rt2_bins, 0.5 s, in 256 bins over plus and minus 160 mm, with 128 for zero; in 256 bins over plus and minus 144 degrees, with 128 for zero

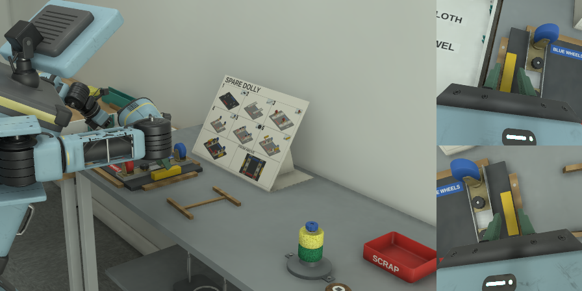R 519 139 60, 48 12 -87, 26 -96 1, 36. L 438 475 61, 60 16 -78, 26 -97 0, 36. Base. Camera -7 -1639 809, 35 87 -35, 93 -37 0

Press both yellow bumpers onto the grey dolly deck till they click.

0 103 121 200 128 128 128 138 103 121 199 128 128 128 138 128 128 128
